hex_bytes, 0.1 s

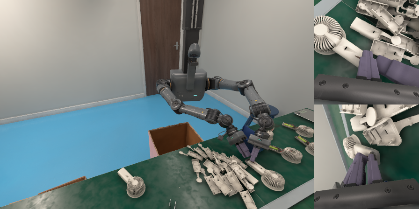R 469 654 584, 34 54 -77, -25 84 48, 11. L 486 657 556, -42 75 -51, -76 2 66, 0. Base. Camera 1452, -2 48 87, 100 3 0

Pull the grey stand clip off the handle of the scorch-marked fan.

800800800800800800D61800800800800800800FFF800800800
